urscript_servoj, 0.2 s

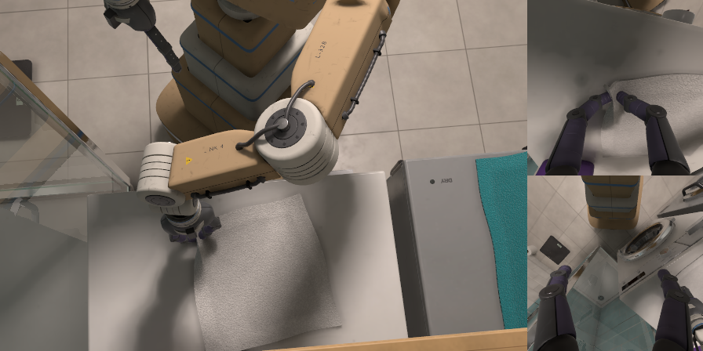R joints 121 -14 -92 90 -80 29 106, 283 25 1068, 0 0 -100, 0 100 0, 126, tips 0 -74 146, 0 74 147. L joints 94 22 -116 75 -69 0 112, 469 283 869, 8 13 -99, -84 54 0, 3, tips 0 9 146, 0 -10 148. Torso joints 531. Camera 495 472 1935, -18 -15 -97, -65 76 0
servoj([2.1070, -0.2406, -1.6099, 1.5792, -1.3919, 0.5049, 1.8556]) # right
rq_move(0) # right
set_thumb([0.000, -0.074, 0.146]) # right
set_index([0.000, 0.074, 0.147]) # right
servoj([1.6347, 0.3876, -2.0308, 1.3174, -1.2066, 0.0060, 1.9473]) # left
rq_move(250) # left
set_thumb([0.000, 0.009, 0.146]) # left
set_index([0.000, -0.010, 0.148]) # left
set_torso([0.531])

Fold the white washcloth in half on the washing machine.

servoj([1.6314, 0.3893, -2.0319, 1.3180, -1.2037, 0.0045, 1.9470]) # left
rq_move(255) # left
set_thumb([0.000, -0.020, 0.128]) # left
set_index([0.000, 0.033, 0.116]) # left
